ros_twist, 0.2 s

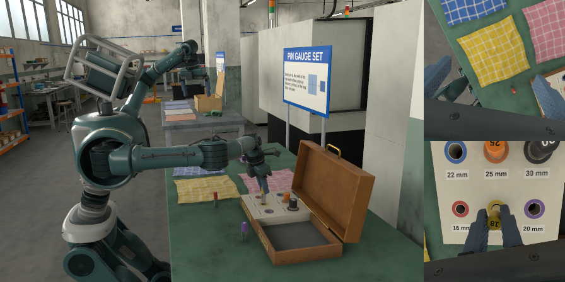R 587 -32 107, 26 6 -96, 21 -98 -1, 17. L 381 325 454, 12 17 -98, 82 -57 0, 110. Base. Camera 225 -1194 634, 14 96 -26, 99 -15 -5

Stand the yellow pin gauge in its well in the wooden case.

right_twist: {linear: {x: 0.001, y: 0.000, z: -0.006}, angular: {x: 0.00, y: 0.00, z: 0.00}}
right_gripper: {position: 0.000}
left_twist: {linear: {x: 0.000, y: 0.000, z: 0.000}, angular: {x: 0.00, y: 0.00, z: 0.00}}
left_gripper: {position: 0.110}
cmd_vel: {linear: {x: 0.000, y: 0.000}, angular: {z: 0.00}}
